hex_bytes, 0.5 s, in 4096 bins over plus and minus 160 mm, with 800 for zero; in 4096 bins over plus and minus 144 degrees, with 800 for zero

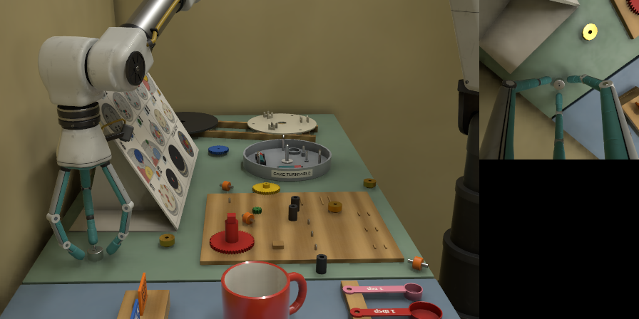R -236 436 784, 0 100 0, 32 0 -95, 39, tips 0 -25 199, 23 13 199, -22 13 200. Base. Camera 459, 0 35 94, 100 1 0

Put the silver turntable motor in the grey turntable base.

7FC7FD819800800800E3980086D8007AE7D37FF8527C77FF800800800
